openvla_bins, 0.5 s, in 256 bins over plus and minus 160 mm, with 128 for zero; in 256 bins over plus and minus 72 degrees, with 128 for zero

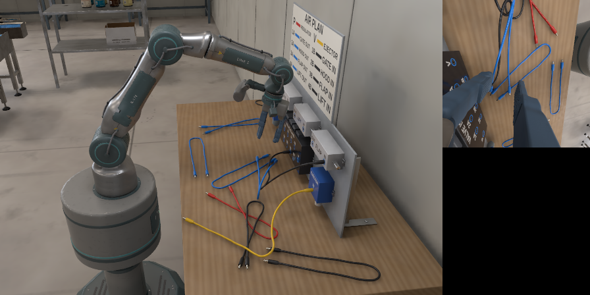R 146 -46 1451, -19 82 54, -93 -32 16, 44. Base. Camera 1663, -1 -87 -50

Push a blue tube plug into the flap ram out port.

123 183 182 128 104 119 125 128 128 128
